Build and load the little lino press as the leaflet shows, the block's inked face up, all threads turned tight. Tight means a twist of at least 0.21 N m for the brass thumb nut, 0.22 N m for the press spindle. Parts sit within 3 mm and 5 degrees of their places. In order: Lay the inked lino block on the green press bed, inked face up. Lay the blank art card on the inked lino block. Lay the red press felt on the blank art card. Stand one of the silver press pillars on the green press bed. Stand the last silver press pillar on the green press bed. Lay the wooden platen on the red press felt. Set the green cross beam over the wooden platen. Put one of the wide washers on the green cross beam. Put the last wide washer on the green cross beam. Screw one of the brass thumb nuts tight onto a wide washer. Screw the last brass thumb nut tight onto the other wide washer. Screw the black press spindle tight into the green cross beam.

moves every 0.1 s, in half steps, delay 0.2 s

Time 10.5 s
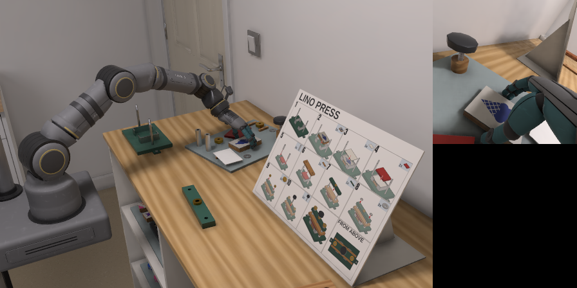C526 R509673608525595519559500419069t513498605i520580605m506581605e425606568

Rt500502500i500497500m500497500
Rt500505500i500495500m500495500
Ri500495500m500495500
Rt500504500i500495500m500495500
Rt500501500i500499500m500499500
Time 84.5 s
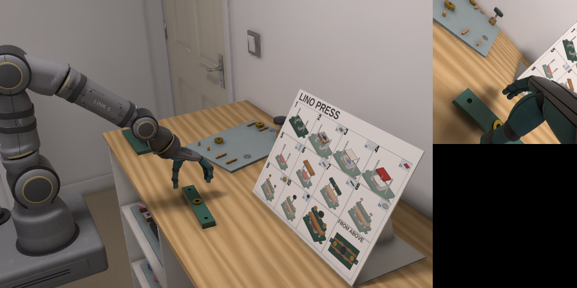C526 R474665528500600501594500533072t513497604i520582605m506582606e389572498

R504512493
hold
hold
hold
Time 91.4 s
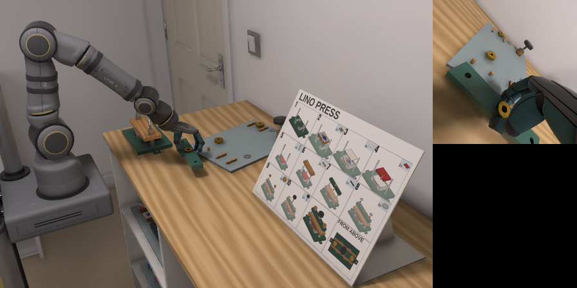C526 R467669585500600499595500532028t513519604i520560605m505560605e383573560

R497460505
R491434514
R480420525500498500500
R465418544
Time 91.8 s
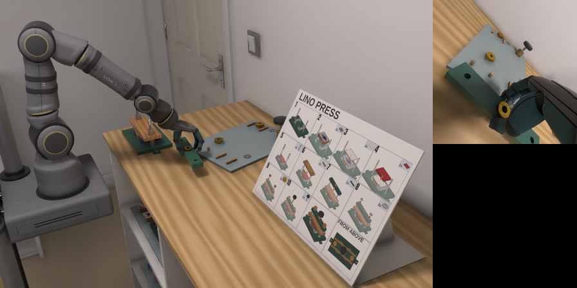C526 R466665585500600499595500532028t512519604i520560605m505560605e380572559

R449428562500496500500
R437444578500496500500
R430460586499494502500
R425470592499494502500
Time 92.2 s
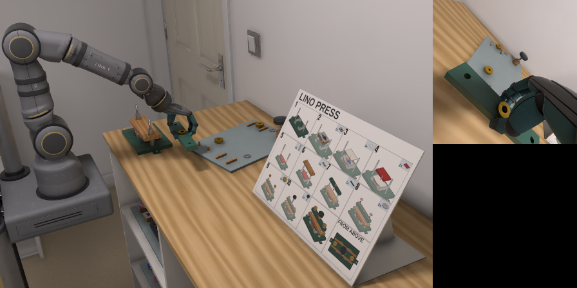C526 R460653593500600500594500533028t512519604i520560605m505560605e370573556

R424476594500494500500
R424478594500494500500
R424478594502494501500
R424478594502494501500
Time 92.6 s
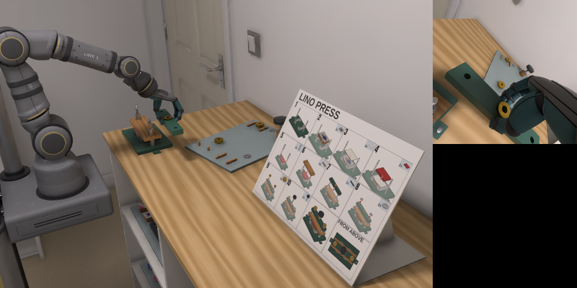C526 R449649607500600499593500536028t512519604i520560605m505560605e363574556

R424478594502494501500
R425480592502494501500
R430488588500494500500
R448504564
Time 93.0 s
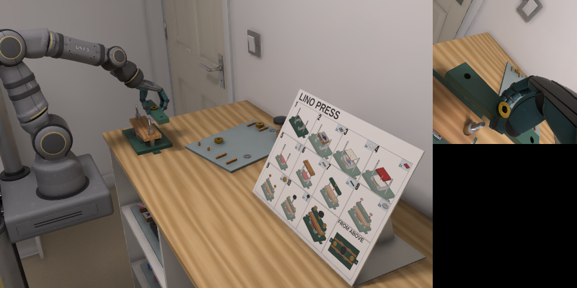C526 R437645623500600499592500539028t512519604i520560605m505560605e361574557

R468518539
R487522518501498503500
R496516507
hold
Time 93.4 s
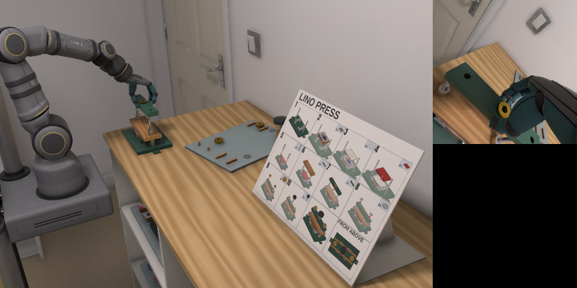C526 R428646633500600499591500541028t512519604i520560605m505560605e363574559

hold
hold
hold
hold
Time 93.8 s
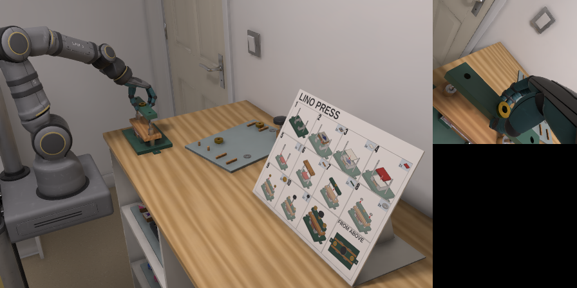C526 R428648633499600499591501542028t512519604i520560605m505560605e363574560

hold
R504498498
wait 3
R501498503500502500500
R497498508
R496498510500504500500
R496498510
hold
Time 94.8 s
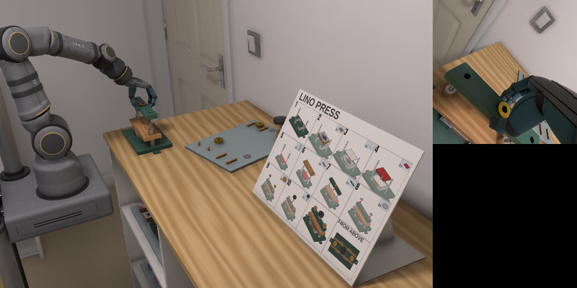C526 R428648634499600499591501541028t512519604i520560605m505560605e364573560

hold
hold
hold
R501502498
